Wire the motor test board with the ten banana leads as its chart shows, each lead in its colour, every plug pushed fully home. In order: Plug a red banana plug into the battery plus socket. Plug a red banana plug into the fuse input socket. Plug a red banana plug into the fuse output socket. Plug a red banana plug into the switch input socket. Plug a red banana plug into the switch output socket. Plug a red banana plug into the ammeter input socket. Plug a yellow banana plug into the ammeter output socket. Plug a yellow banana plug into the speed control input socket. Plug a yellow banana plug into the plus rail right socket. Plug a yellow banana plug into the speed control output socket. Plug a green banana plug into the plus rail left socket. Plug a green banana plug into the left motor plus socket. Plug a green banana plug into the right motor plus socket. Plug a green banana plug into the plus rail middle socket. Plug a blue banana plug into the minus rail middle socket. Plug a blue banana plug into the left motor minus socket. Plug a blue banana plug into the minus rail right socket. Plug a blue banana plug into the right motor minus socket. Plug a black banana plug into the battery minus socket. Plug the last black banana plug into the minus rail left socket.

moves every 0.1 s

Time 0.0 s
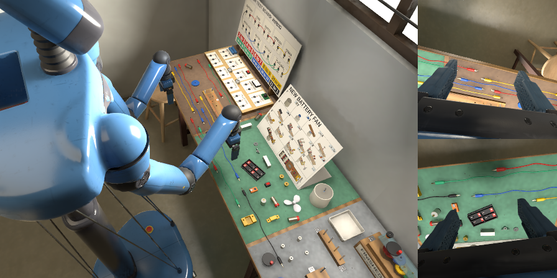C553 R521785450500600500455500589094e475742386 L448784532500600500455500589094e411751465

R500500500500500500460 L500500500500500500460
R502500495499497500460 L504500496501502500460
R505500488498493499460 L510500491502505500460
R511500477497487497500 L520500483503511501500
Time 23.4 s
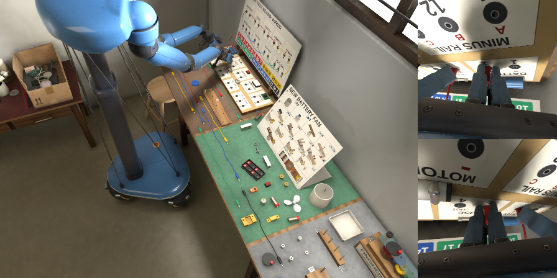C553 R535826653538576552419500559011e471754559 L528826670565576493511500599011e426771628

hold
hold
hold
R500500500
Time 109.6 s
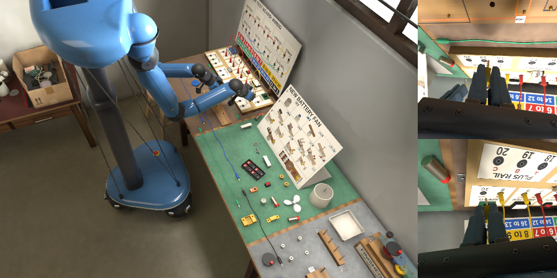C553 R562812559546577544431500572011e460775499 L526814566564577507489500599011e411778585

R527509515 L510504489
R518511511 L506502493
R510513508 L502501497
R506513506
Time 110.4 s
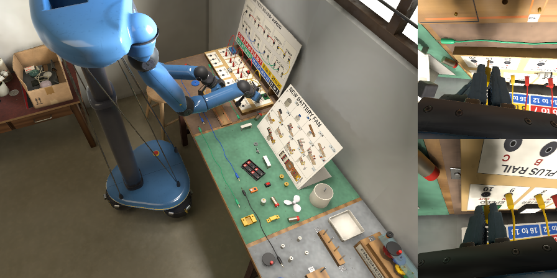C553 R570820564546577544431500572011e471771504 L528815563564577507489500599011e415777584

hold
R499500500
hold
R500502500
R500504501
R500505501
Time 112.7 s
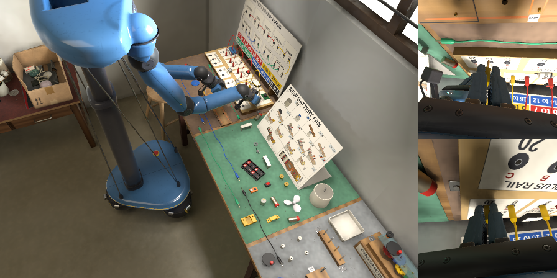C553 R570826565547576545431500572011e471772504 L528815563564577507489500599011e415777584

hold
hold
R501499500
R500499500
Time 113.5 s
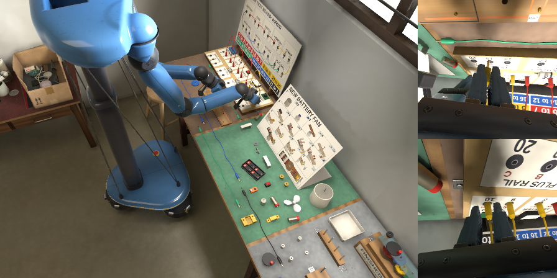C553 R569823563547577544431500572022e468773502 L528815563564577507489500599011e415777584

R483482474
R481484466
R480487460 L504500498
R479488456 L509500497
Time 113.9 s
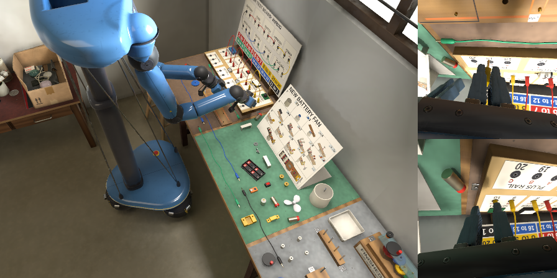C553 R560815548547577544431501572022e457777495 L529815563564577507489500599011e416777583

R478489455 L519500493500499500500
R478489455 L529501490
R479490456 L533503489
R481491459 L530506491
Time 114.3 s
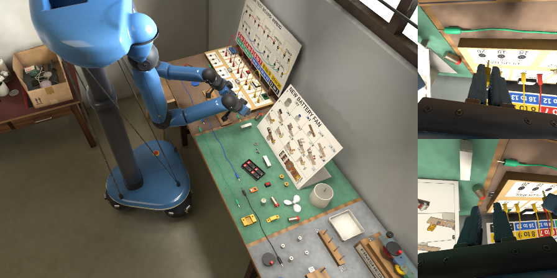C553 R550810528547577544431500572022e445778490 L540815559564577508488500599011e427774580

R485492468 L522509495
R489494478 L514510499
R495497489 L508509501
R498500497 L505506501
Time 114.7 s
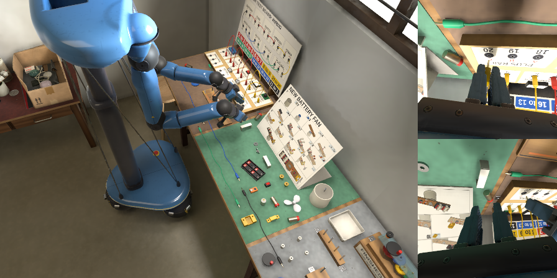C553 R545808518547577544431500572022e439779489 L547820558564577508488500599011e434771578

hold
hold
hold
hold
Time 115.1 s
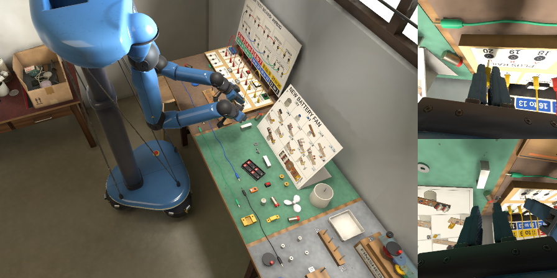C553 R545808518547577544431500572022e439779489 L548820558564577508488500599011e434771578

R500499500 L500503500
L500505500
L500506500
L500506499
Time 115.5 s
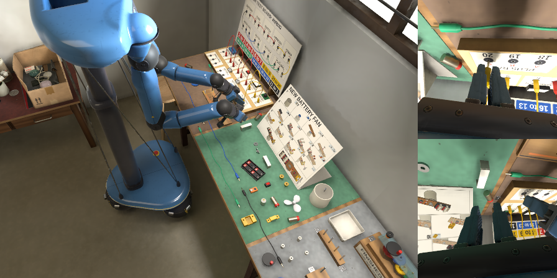C553 R545808518547577544431500572022e439779489 L548822558564577508488500599011e434771577

L500506499
L499507500
hold
hold
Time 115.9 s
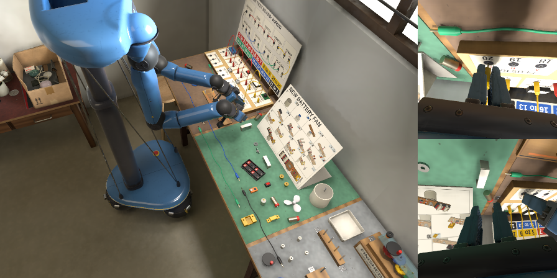C553 R545807518547577544431501572022e439779489 L548824558565576508488500599011e435771577

L499504500
hold
hold
L499504500
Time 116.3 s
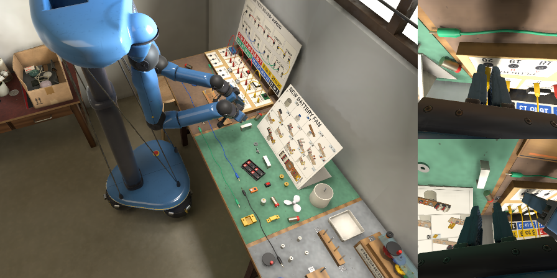C553 R545808518547577544431500572022e439779489 L548825558564576508488500599011e435771577

L498508500500500502500
L498512499500500503500
L497516499
L497516500
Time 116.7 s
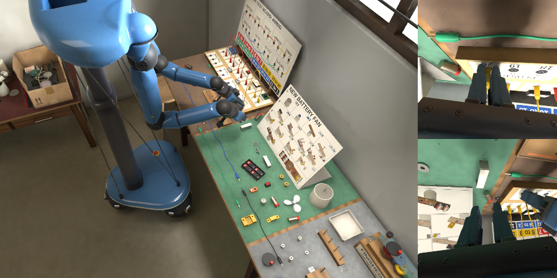C553 R545807518547577544431501572022e439779489 L548826558565576508487500599011e435770577

L497512500
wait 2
L498507500
L499502500500500502511
L500501500500500501500
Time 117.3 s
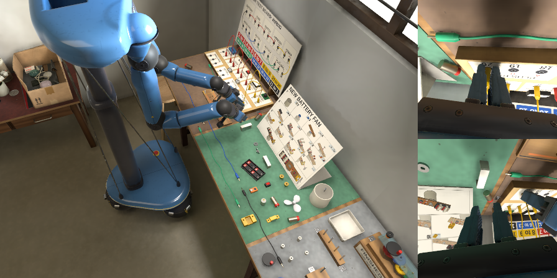C553 R545808518547577544431501572022e439779489 L548826558564576508488500599011e435771577

hold
hold
L499500499
L497496499
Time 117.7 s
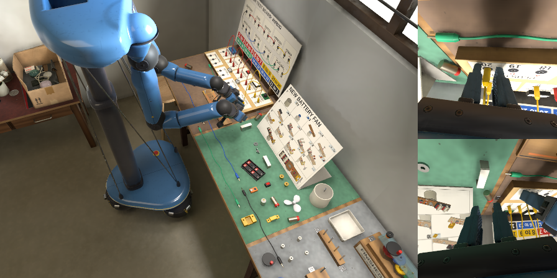C553 R545807518547577544431501572022e439779489 L548826558564576508488500599022e435770577

L492491499
R499500500 L484485498
R498500501499499500500 L476481499
R497500503496498501500 L469482504501502501500
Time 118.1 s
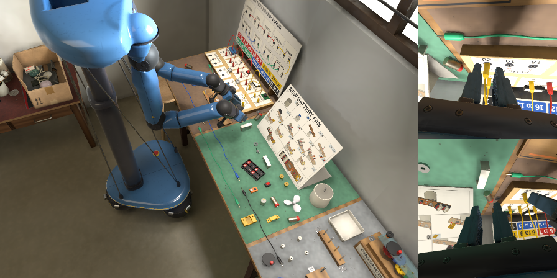C553 R545808518546577544431501572022e439779489 L541820557564577508488500599022e428773579

R496500504494496502500 L465486512502503503500
R495501506491495502500 L467490527503505506500
R495502507489494502500 L470494540505506509500
R495502508488494503500 L472497548506507511500
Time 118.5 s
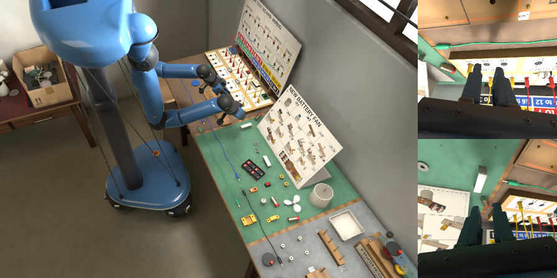C553 R543808521541583537425508566022e442779489 L527816568558581508495494600022e416777584

R494502508488494503500 L474498552507509511500
R494502508488493503500 L475498554507509511500
R494501507489493502500 L474498554507508512500
R494501507489494502500 L474497554507508512500
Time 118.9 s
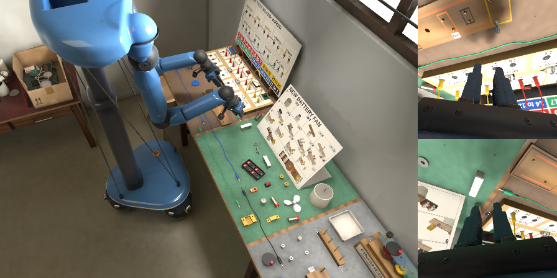C553 R540809524535590525419516556022e446778490 L515814591545589509510485598022e411778588

R493501508488494503500 L474497554507509511500
R494501508488493503500 L474497554507509511500
R494502508488493503500 L475497554507508512500
R494502508488494503500 L475497554508508512500
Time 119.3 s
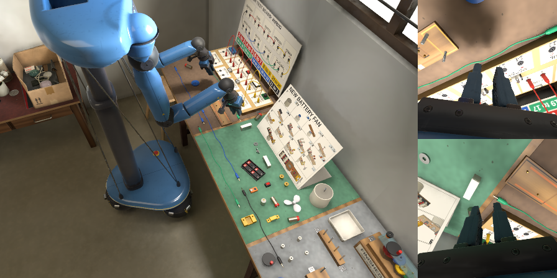C553 R538810527530595513414521546022e450778493 L505813611533594512524479595022e410778591

R495501508489494502500 L475497554508509512500
R494501508489494502500 L474497555507509512500
R494501508488494503500 L474497554507508511500
R494501508489494503500 L476497552507508511500
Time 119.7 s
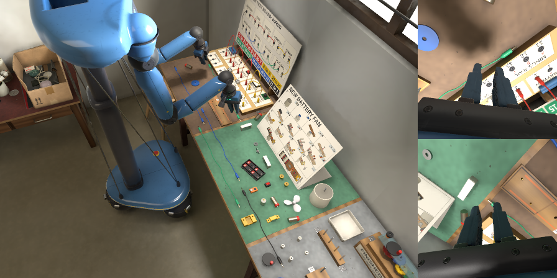C553 R535810531525597496409525532022e453777496 L493812637517597520542475587022e413777595

R495501507490494502500 L478497548507507510500
R496501505492496502500 L483498536505505508500
R497500503495497501500 L489498524504504506500
L494499513
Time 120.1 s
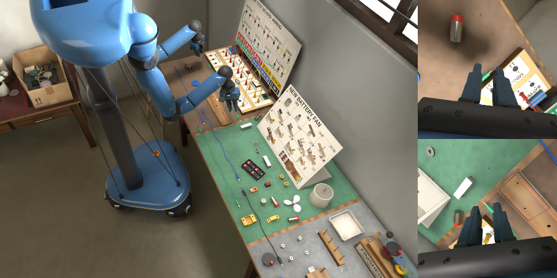C553 R533811534523596486406526523022e455776499 L486811653507596525553475581022e415777598

R500500500 L498499504
hold
hold
hold
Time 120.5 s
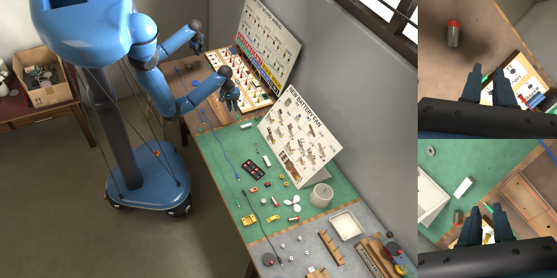C553 R533811534523596486406526522022e455776499 L485811654507596526553474581022e415777599

hold
hold
R500500500 L501500501
hold
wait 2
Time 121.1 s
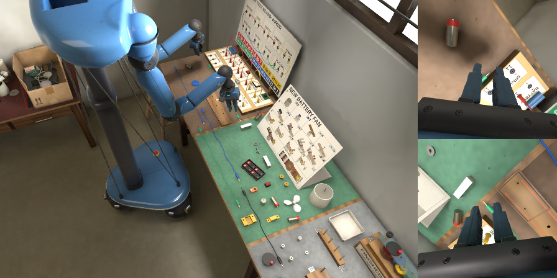C553 R533811534523596486406526522022e455776499 L486811654507596526553474581022e416777599

R501502501496498501500 L503500500
R503504503492496502500 L506500501
R505508504486492504500 L510501503
R506511506481489505500 L514501504
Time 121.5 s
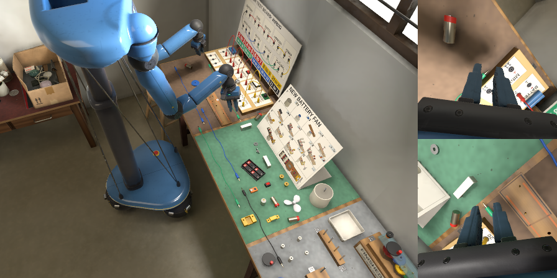C553 R535813535521595476404525513022e459775503 L488811655507596526553474581022e418776600

R507512507478488505500 L517501504500501500500
R508513507477488505500 L518501504
R507513507477487506500 L516502504
R507513508477487506500 L514501503
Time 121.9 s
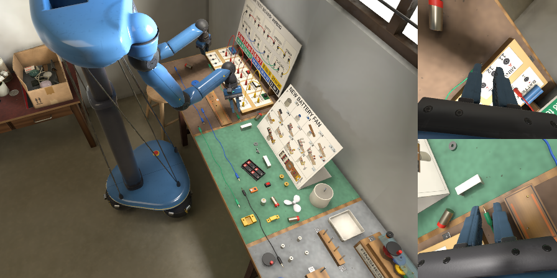C553 R538819538521583449402516487022e467771514 L496812656507596526554474580022e424774603

R507512508478488505500 L511500502
R507511507480489505500 L507500501
R505509505485491504500 L503500501500501499500
R503506503491494502500
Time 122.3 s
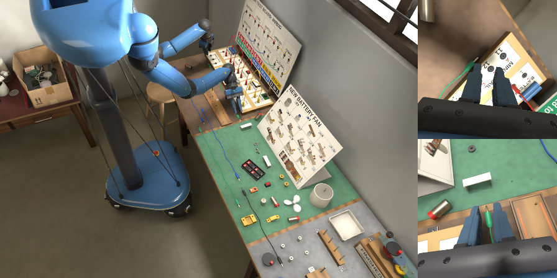C553 R541823540524568431405503470022e474763525 L499812657507596526554474580022e426773604

R500503501496497501500
hold
R500500500500500500500
hold
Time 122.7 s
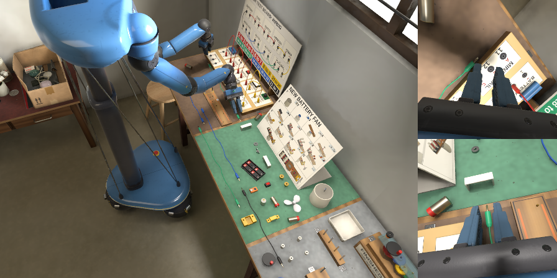C553 R541825541526564428406500466022e474762527 L499812657508596526554474580022e426773604

hold
R501503500500501500496
R501507499
R501509499
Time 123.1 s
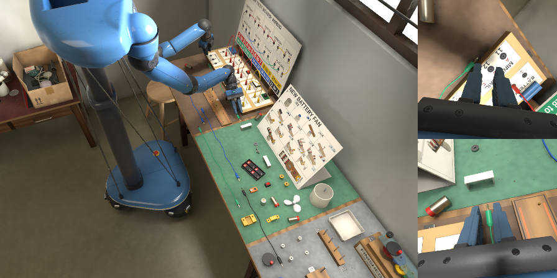C553 R542826541525564428406500467018e476761528 L499812657508596526554474580022e426773604

R500510499
R499509500
R499508500
R499508500
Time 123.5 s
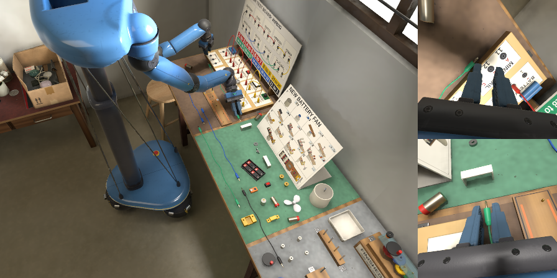C553 R541830541525564428406500467018e477759530 L499812657508596526554474580022e426773604

R499508500
R500506500
hold
hold
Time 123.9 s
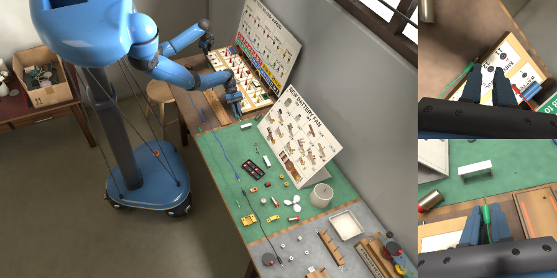C553 R541833541525564427406500467018e478758531 L499812657508596526554474580022e426773604

R500500500501500500483
hold
R500500500500500500500
hold
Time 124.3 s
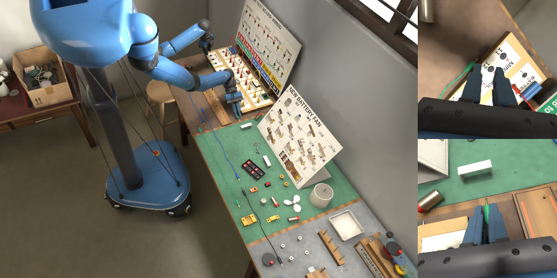C553 R541833541525564428406500467011e478758531 L499812657508596526554474580022e426773604

hold
hold
R500498500
R500496501
R498492501502500501500
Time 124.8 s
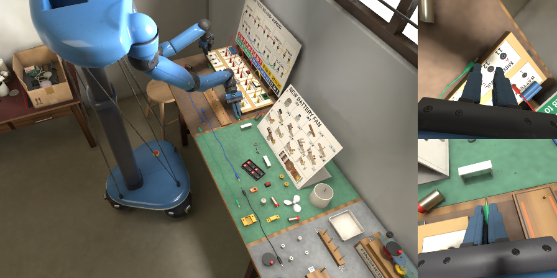C553 R541832541525564428406500467011e478758531 L499812657508596526554474580022e426773604

R495489501505500502500
R491489498511500504500
R488489496516500506500
R485490495520500507500
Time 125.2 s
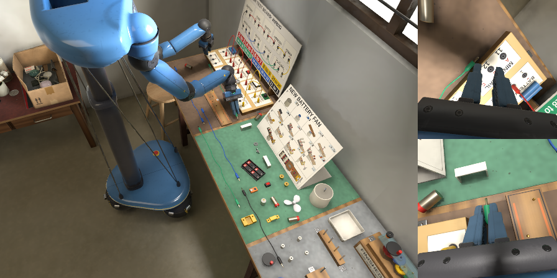C553 R538827541521577439406500467011e470767520 L499812657508596526554474580022e426773604

R483491494524501508500
R481492494526501510500
R480492495527500510500
R480493496527500510500
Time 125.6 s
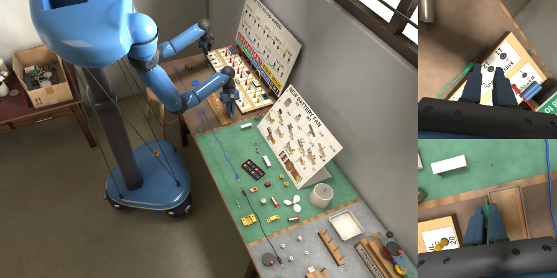C553 R530823538509596473406500467011e461774506 L499812657508596526554474580022e426773604

R480493496528500510500
R480493496528500510500
R481493495527500510500
R484494493524500509500
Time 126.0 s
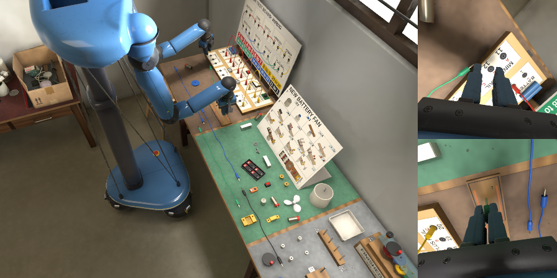C553 R521820537495599515406500467011e453777495 L499812657508596526554474580022e426773604

R489496490519500507500
R496499485513500505500
R502502480506500503500
R505503481502500501500
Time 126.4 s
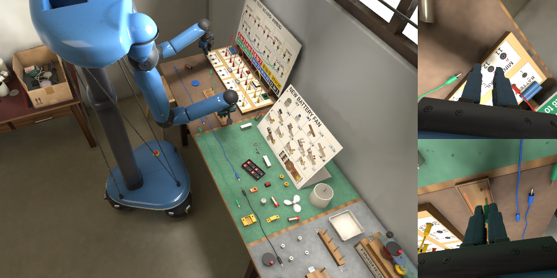C553 R518819531488593535406500467011e449778491 L499812657508596526554474580022e426773604

R505502486
R503500492
hold
hold
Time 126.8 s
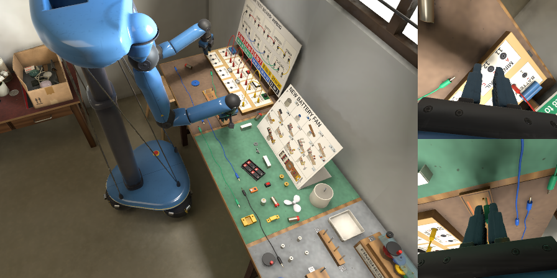C553 R520820526487593536406500467011e450778491 L499812657508596526554474580022e426773604

hold
L501501496503503503500
L501504492506506506500
L502507485509511511500
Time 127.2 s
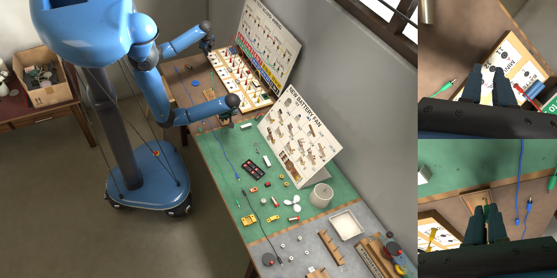C553 R520820526487593535406500467011e450778491 L499813656505595530559473576022e426773603

L504509480512516515500
L505511477515519517500
L505512476516519518500
L505512475516519519500
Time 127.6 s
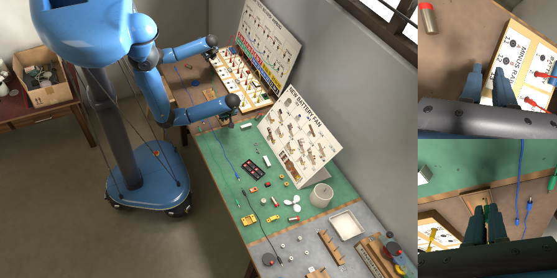C553 R520820526487593535406500467011e450778491 L501817647494588547580476555022e428773596

L506511475515520519500
L506512476514519518500
L505511478513517516500
L503508483510513512500
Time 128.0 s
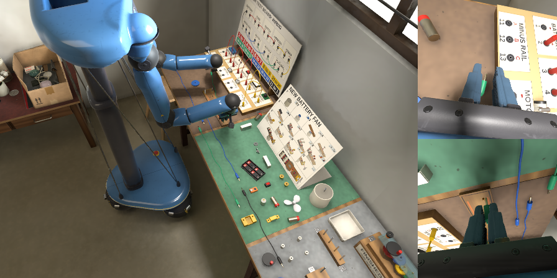C553 R520820526487593535406500467011e450778491 L503823637488572569596492525022e431773590

L502505488507509508500
L501503495
L500501499501501501500
hold
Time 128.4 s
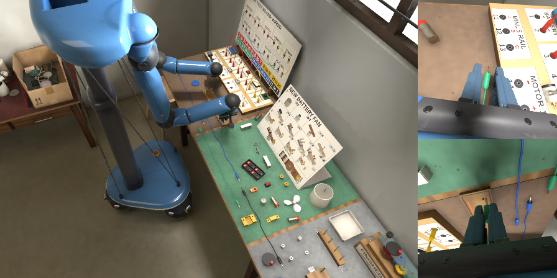C553 R520820526487593535406500467011e450778491 L504825632489564576599500514022e432772588

hold
L502503500499501499496
L504507501
L502510501
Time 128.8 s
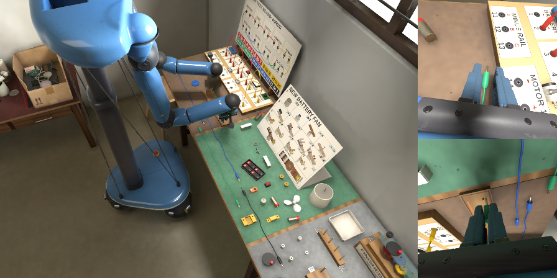C553 R520820526487593535406500467011e450778491 L505826632490564576599500513022e432772589

L501510500
L500508500500501500500
L500507500
L499508500
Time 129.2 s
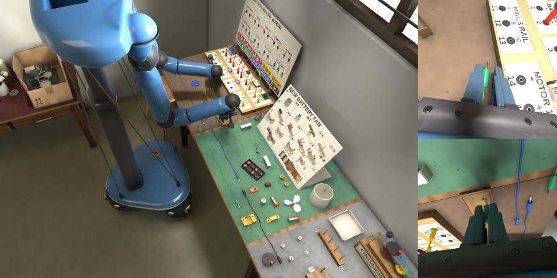C553 R520820526487593535406500467011e450778491 L505830633491564576599500512018e433772588

L500508500
L500505500
hold
hold
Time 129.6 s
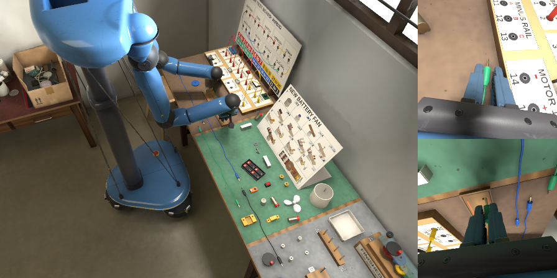C553 R520820526487593535406500467011e450778491 L505832633491564576599500512018e434772588

L499500500500500500483
hold
hold
hold
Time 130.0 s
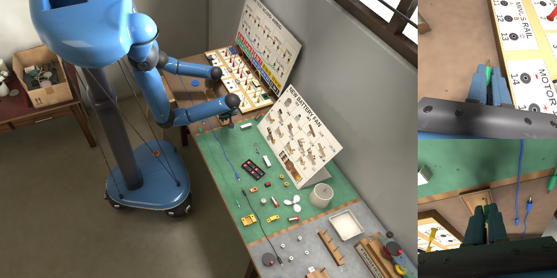C553 R520820526487593535406500467011e450778491 L505832633491564576599500512011e434772588

R500500500
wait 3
L500498500
L501495499
R500499500 L501491497498498498500
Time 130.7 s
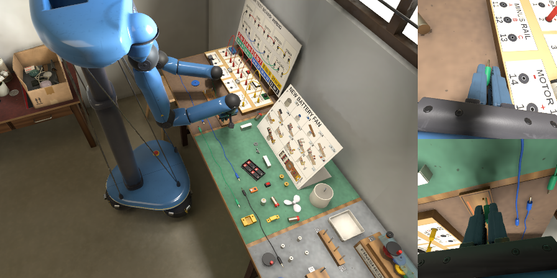C553 R520820526487593535406500467011e450778491 L505832632491564576599500512011e434772588

R500497500 L501488495496496496500
R500493500 L501487493493493492500
R500491500 L502486491489490488500
R499489500 L503486490485487485500
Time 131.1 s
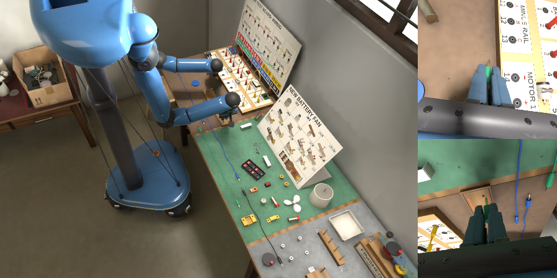C553 R520817526488593535406500467011e450778491 L506825629492576565596488525011e431773589

R499488500 L504486489484485483500
R500487500501502500500 L503486489483484483500
R500487501501504500500 L502485490483484483500
R499488501503509500500 L501483493483484482500
